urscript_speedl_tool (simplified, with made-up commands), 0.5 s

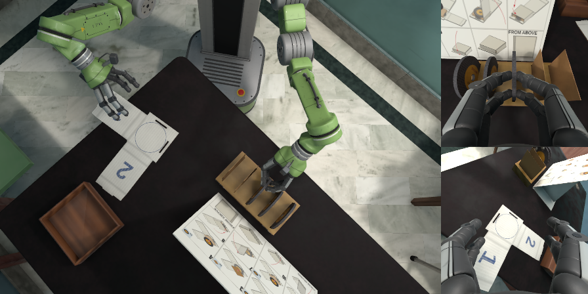R -281 916 328, 54 71 -46, -8 -50 -86, 112, tips 18 -64 147, 18 64 147, -18 64 147, -18 -64 147. L 156 986 83, -49 71 -50, -72 0 70, 1, tips 18 8 146, 18 -10 146, -18 -9 146, -18 9 146. Base. Camera 1951, 1 98 19, 100 -1 0

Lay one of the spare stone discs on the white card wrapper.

right: speedl(in_tool([0.008, 0.008, 0.012, 0.00, 0.00, 0.00]), a=5)
right: rq_move(27)
right: set_thumb([0.000, 0.000, 0.000])
right: set_index([0.000, 0.000, 0.000])
right: set_middle([0.000, 0.000, 0.000])
right: set_ring([0.000, 0.000, 0.000])
left: speedl(in_tool([0.135, 0.028, -0.124, -0.24, 0.01, -0.28]), a=5)
left: rq_move(255)
left: set_thumb([0.000, 0.000, 0.000])
left: set_index([0.000, 0.000, 0.000])
left: set_middle([0.000, 0.000, 0.000])
left: set_ring([0.000, 0.000, 0.000])
set_base([0.000, 0.000, 0.000])
